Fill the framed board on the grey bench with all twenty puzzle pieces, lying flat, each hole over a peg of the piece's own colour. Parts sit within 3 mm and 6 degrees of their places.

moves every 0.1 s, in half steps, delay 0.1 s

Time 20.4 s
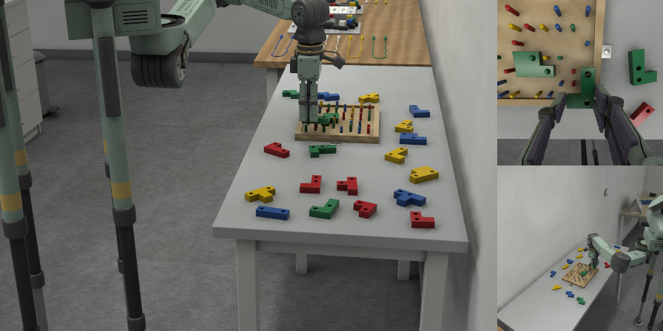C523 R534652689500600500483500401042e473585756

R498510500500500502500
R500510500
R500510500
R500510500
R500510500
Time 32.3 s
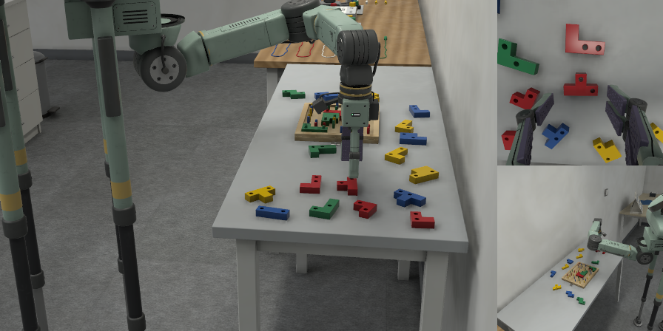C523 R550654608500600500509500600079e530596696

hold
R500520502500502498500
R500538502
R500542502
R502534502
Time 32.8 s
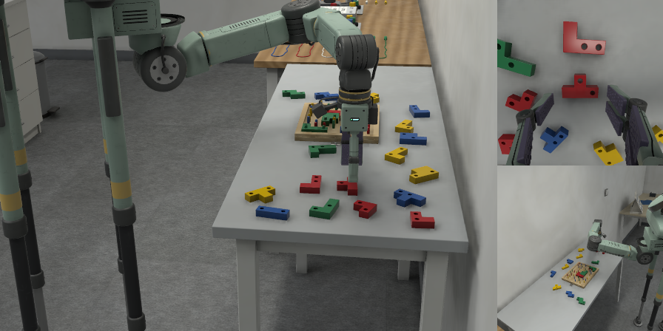C523 R550656608500600500510500600079e531598697

R502522500
R500512500
hold
hold
R500500500500500500479
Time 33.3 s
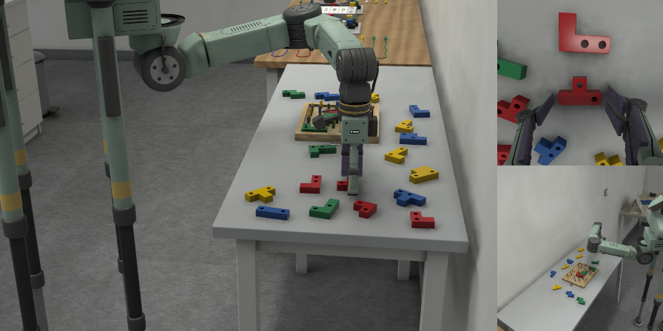C523 R550663609501600500510500600079e531600697

hold
hold
hold
hold
hold
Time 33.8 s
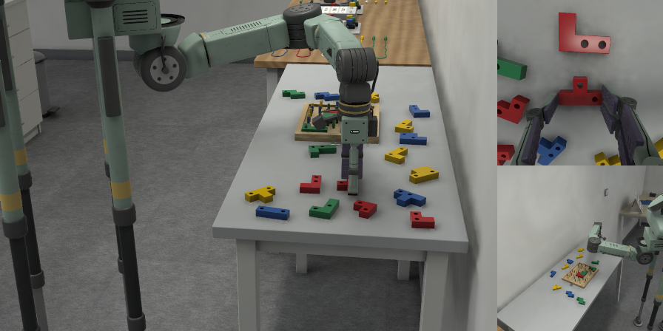C523 R550663609501600500510500600064e531600697

R500496500
R500480500
R500466500
R500472500
hold
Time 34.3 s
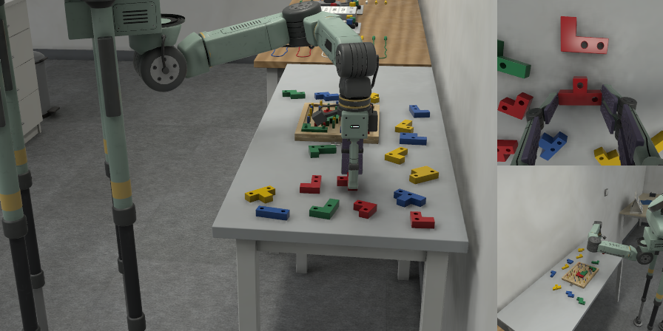C523 R550660609501600500510500600064e531599697

hold
hold
R502494514
R505488532500502500500
R512486561
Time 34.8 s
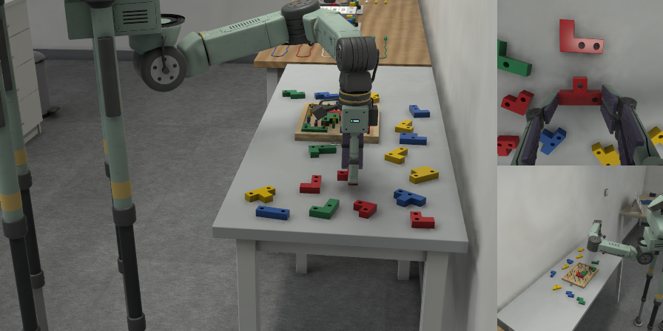C523 R551657610501600500510500600064e530598698

R517488586
R520488608500502500500
R523488622
R524486628500504502500
R524484628
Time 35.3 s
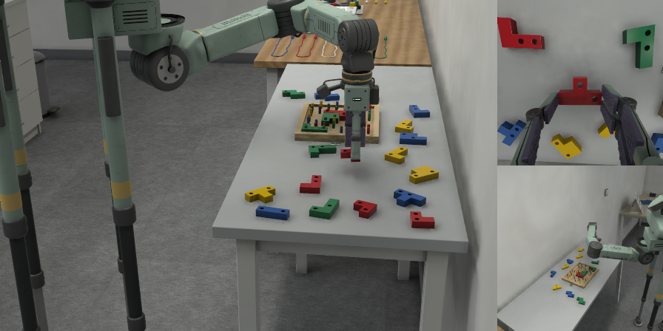C523 R555654633501600499511501599064e523597718

R523484626502502502500
R523484626502502500500
R523490622502504500500
R525498624
R525502626
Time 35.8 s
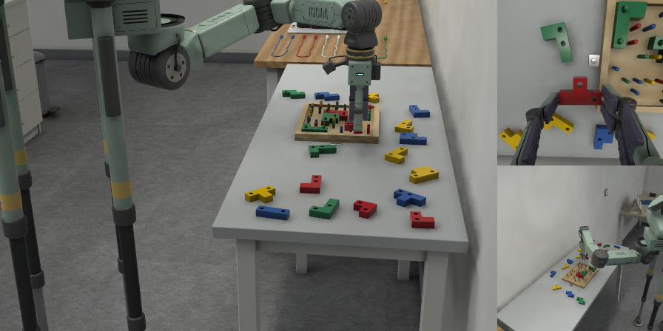C523 R562650670500600500515500599064e508598739

R523502624500502500500
R522506616502504500500
R519510602
R514510573
R510508545
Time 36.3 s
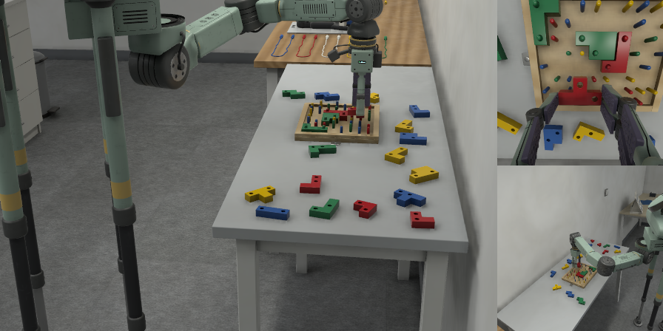C523 R567651697500600500517500599064e495602750

R503504520
R501502506
hold
hold
R500502498
R500506498498502502500
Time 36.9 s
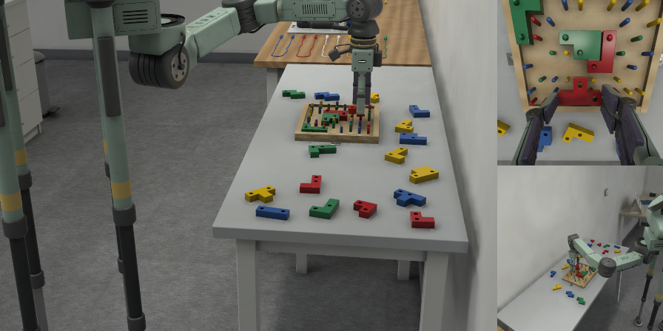C523 R568652703500600500517500599064e493602752

R500510500
R500512500
R500512500
R500510500
R500508500
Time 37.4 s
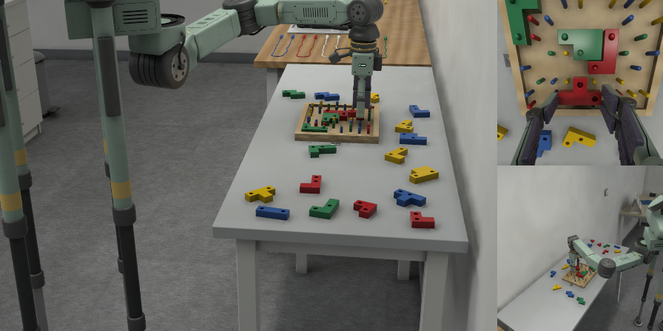C523 R568655703499600500518500598064e493604752

R500506500
R500504500500500500510
R500502500500500500504
hold
hold
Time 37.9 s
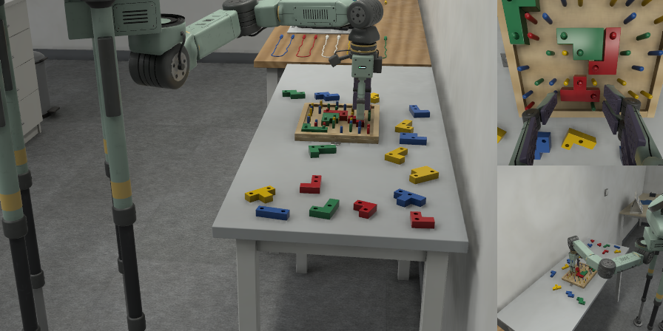C523 R568656703499600500518500598070e493604752

hold
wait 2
R500478500
R502460498
R502466486
R501488469500500500489
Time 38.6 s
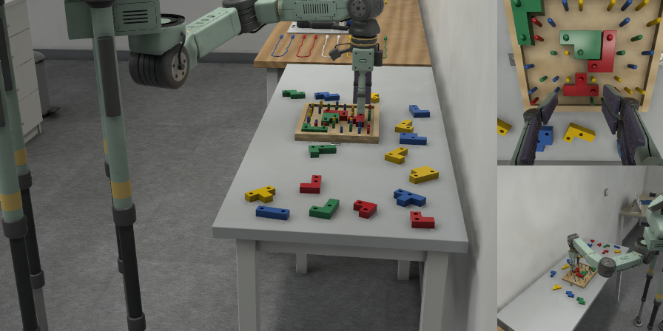C523 R568651703499600500517500598068e493602752

R502500439
R505500412500498500500
R506500391
R506500381500498500500
R507500373500498500500
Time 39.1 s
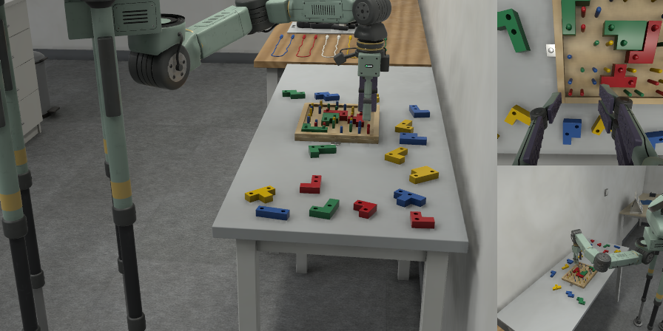C523 R569650682499600500516500599057e502600744

R507500377
R507500373500498500500
R507500375
R507500373498498498500
R507500375498496498500
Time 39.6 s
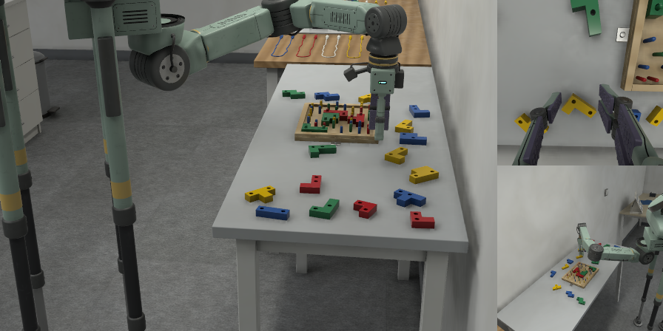C523 R571650648499600501515500599057e519598724

R507500377
R507500375
R507500375500498498500
R507498377
R507498375500498498500
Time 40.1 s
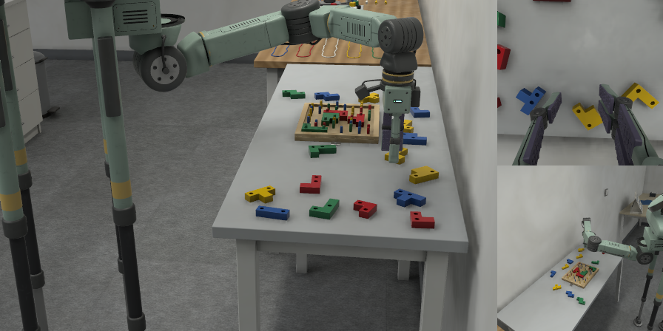C523 R573650615499600500512500599057e530598697

R507500373
R507502375498498498500
R507504375498498498500
R507508389500498498500
R507512399500498498500
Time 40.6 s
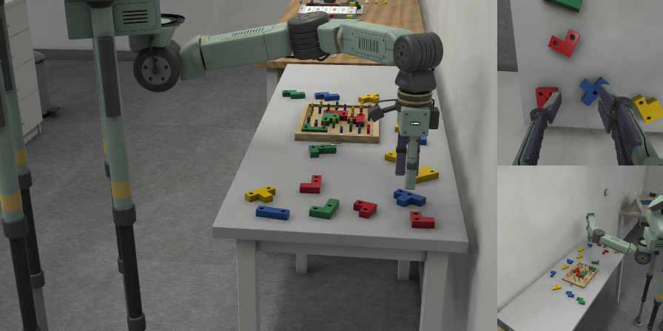C523 R575651585499600500511500599057e532599664

R506512430
R504510455
R505506481
hold
hold
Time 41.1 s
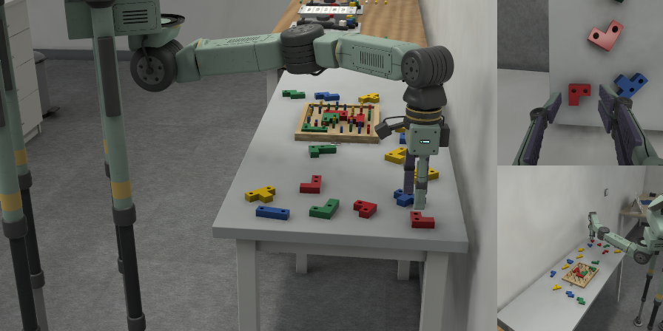C523 R575653568500600500510500600057e527601644

hold
hold
R500516500
R500534500500502500500
R502542500500504500500
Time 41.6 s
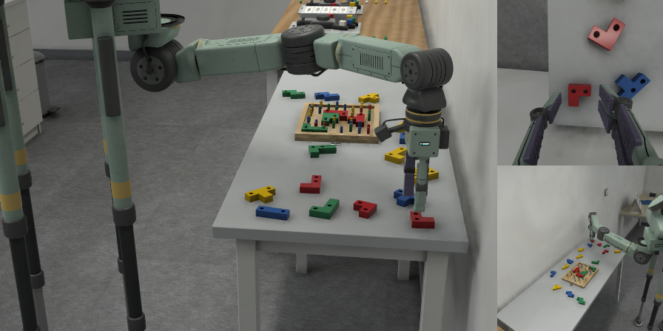C523 R576655568500600500510500600057e528602645

R502534498
R500522498
R498512500
hold
hold
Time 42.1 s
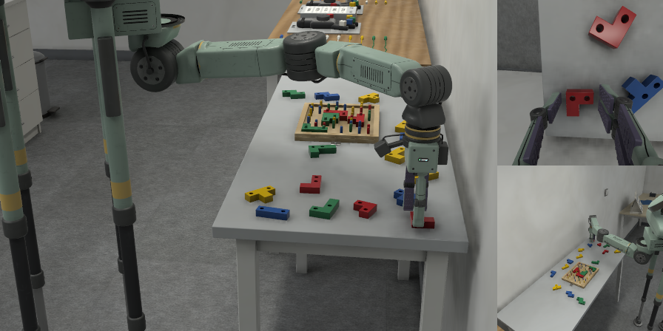C523 R576662568500600500511500599057e529606645

hold
R500500500500500500479
hold
hold
hold
hold
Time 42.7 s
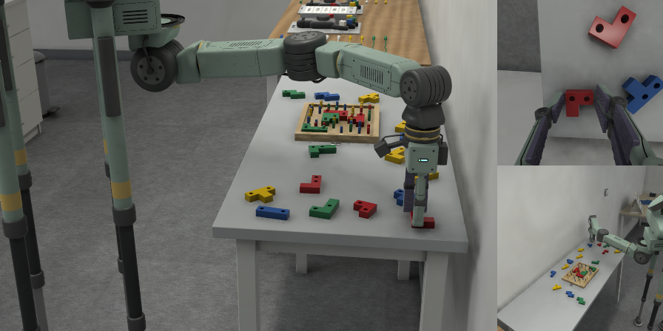C523 R576662568500600500511500599049e529606645

hold
R500488500
R500470500
R500466498
R500482498
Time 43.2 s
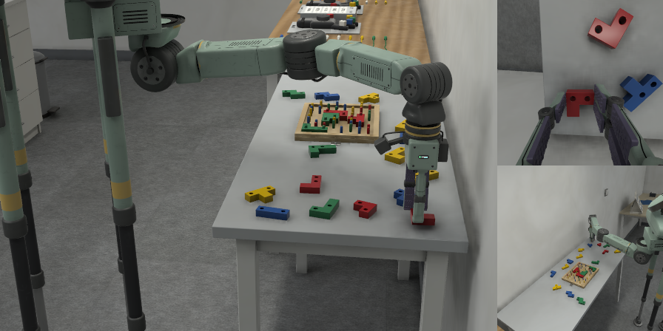C523 R576659568500600500511500599042e528604645

R500496500
hold
hold
R500494512500490500500
R498490527500478500500
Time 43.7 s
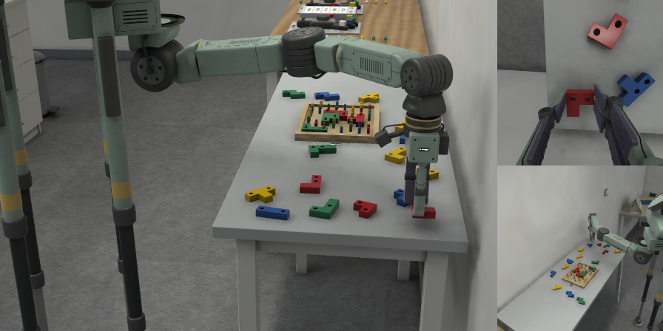C523 R576657568500600500511500599042e528603645

R499486551500462500500
R496488574500444500500
R498492594498430500500
R496494606500420502500
R494496609501416504500
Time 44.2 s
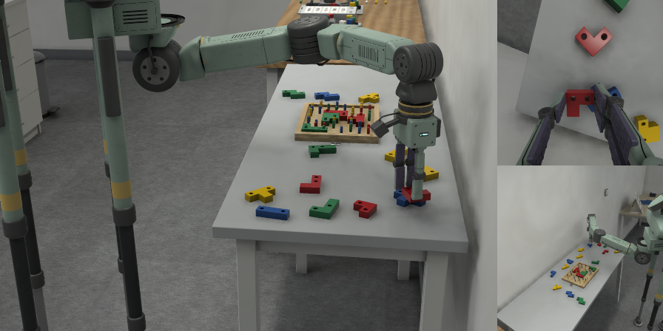C523 R575654583501600500471501596042e532600663

R494496609500416502500
R496496608500416502500
R496494608500416502500
R496494610500416502500
R494492607500418502500
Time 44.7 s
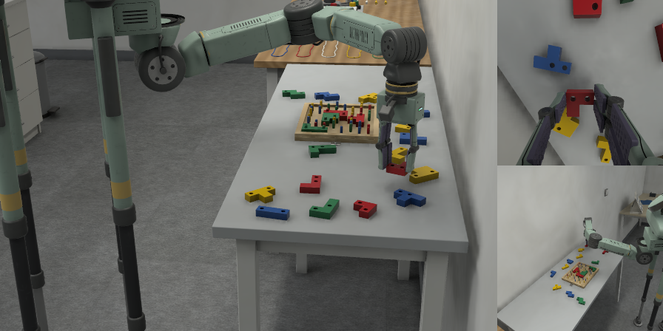C523 R574653612501600500413501549042e531595692

R494494607500418502500
R496492608502416502500
R496490608500416502500
R495490604500418500500
R496490608500416500500
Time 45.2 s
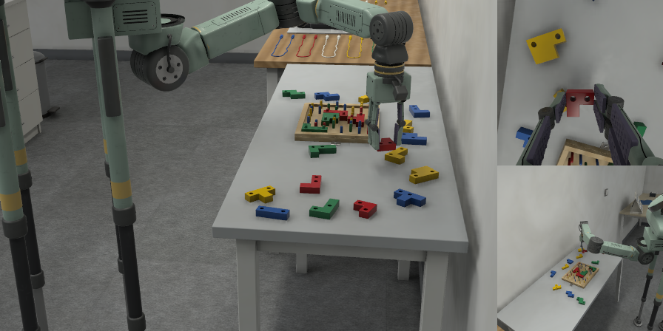C523 R572651640500600500403500476042e522590715

R496492606500418502500e453494567
R496496606500418502500e453508567
R496502606500418502500e452506561
R494506598502424502500e452496551
R494510586502434502500
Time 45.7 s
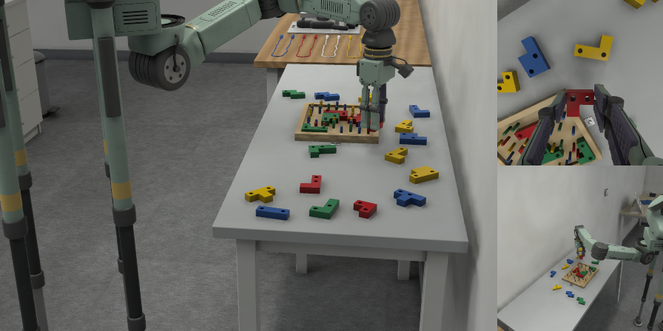C523 R571650669500600499447499415042e508588734

R498510559502452500500
R500508538500470500500
R499504518500486500500
hold
hold
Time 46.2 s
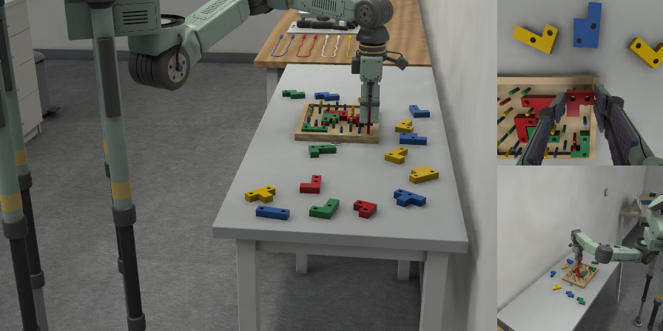C523 R570652683500600500483500401042e501587741

hold
R500502498
R500506498
R500510498
R500512500
R500512500
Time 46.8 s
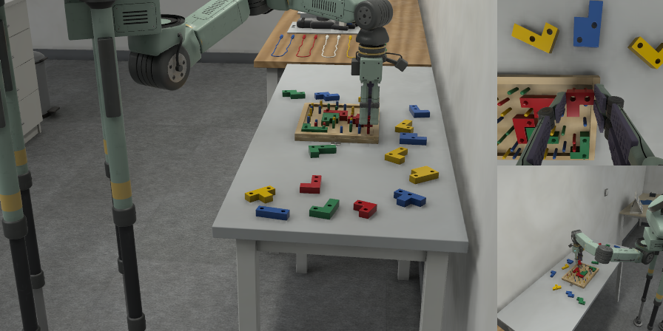C523 R570653683500600500483500401042e501588741

R500510500
R500510500
R500510500
R500510500
R500510500
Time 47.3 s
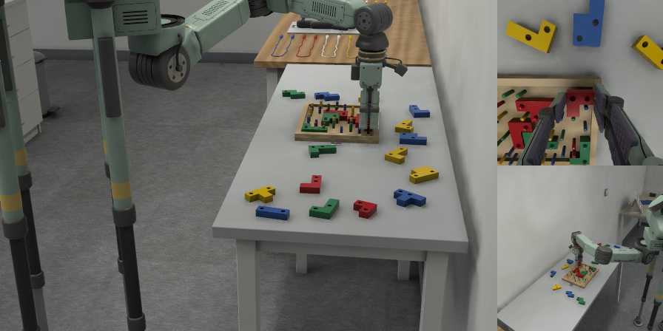C523 R570656683500600500483500401042e501589741

R500510500
R500510500
R500510500
hold
R500504500502502498510
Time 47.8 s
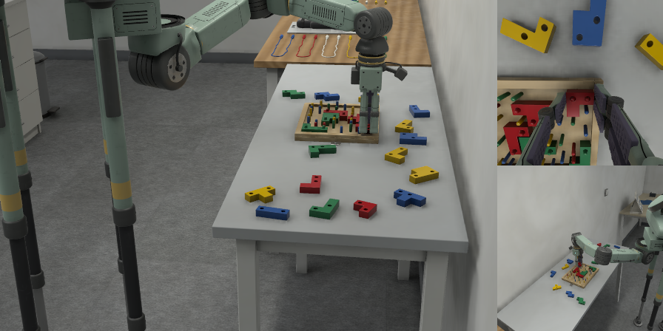C523 R570658683500600500483500401042e502590742

R500502500502502498504
R500500500500500500500
hold
hold
hold
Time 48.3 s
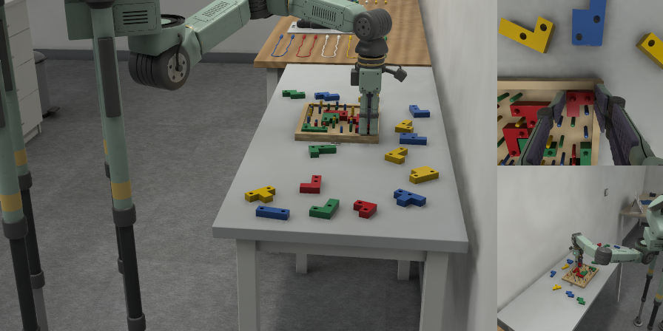C523 R570659683500600500483500401046e502590742

hold
hold
R500478500
R502460498
R504462487500496500500
R507476470500492500489
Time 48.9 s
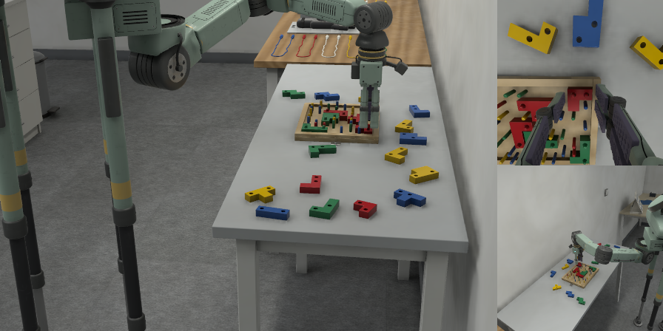C523 R570654683500600500483500401046e501588741

R512486441500484500500
R520490413500476500500e552506449
R526494390500470500500e568520434
R528498382500468500500e569514419
R528498378500466500500e562502410
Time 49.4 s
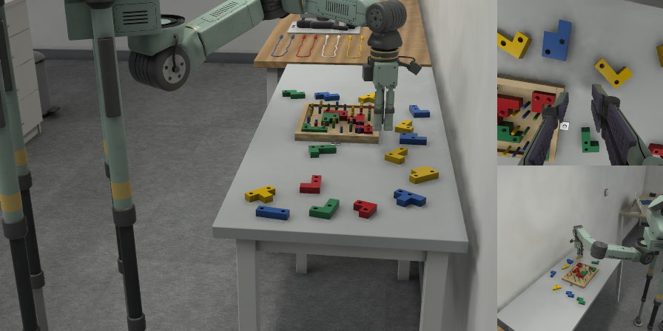C523 R575651665500600500500500400035e512588730

R528500378500466500500
R528502378500466500500
R528504378500468498500
R525506386500470498500
R522512403498472498500
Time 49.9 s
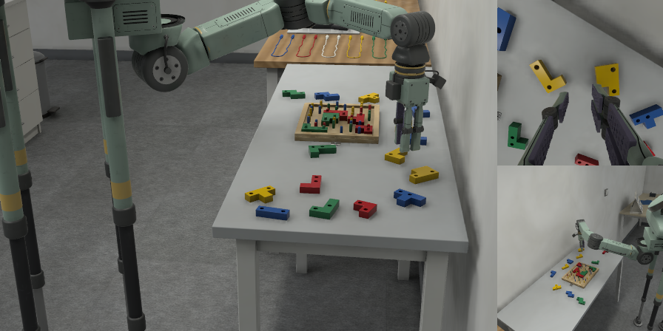C523 R583651630499600501533501406035e526589703

R517512430498480498500
R513510455500488498500
R507504481
hold
hold
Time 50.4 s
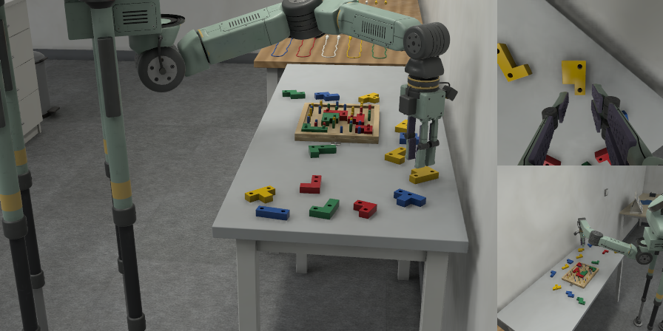C523 R586653616500600501545501411035e531592687

R500500500
R500502500
R498518500498500500500
R498536502
R500542502
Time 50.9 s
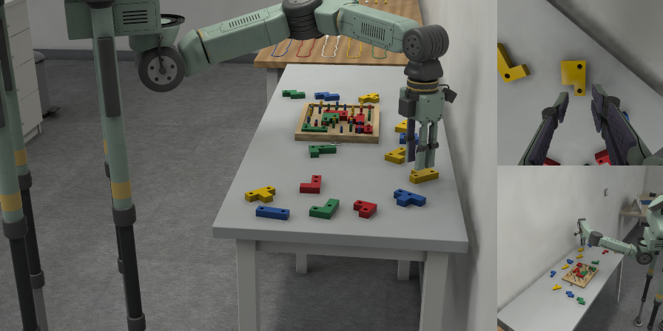C523 R586656616500600500545500411035e531592688

R500534500
R500522498
R500512500
hold
hold
